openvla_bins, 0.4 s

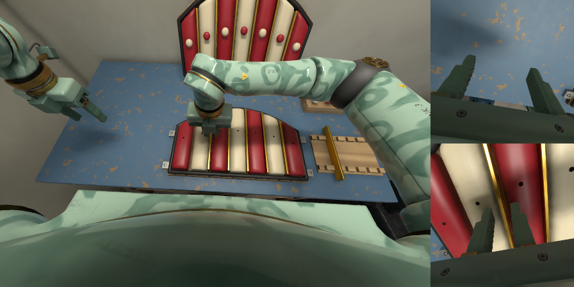R -14 -35 461, 0 41 91, 100 5 -2, 22. L -364 -77 413, 0 40 91, 100 5 -2, 68. Base. Head 3 66. Camera 471, 0 -41 -91

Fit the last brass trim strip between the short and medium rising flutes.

200 127 107 127 127 128 51 128 128 128 128 128 128 157 128 128 128 128 128
